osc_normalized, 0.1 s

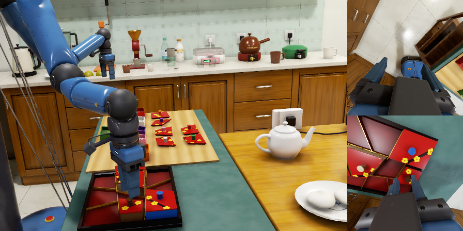R 111 -772 89, 0 0 -100, -3 -100 0, 34. L 555 298 168, 0 0 -100, 0 -100 0, 94. Base. Camera -231 -1492 531, 53 79 -31, 82 -57 -5

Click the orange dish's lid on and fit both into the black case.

[0.099, 0.127, 0.004, 0.000, 0.000, 0.000, 0.29, 0.000, 0.000, 0.000, 0.000, 0.000, 0.000, -1.00, 0.000, 0.000, 0.000]
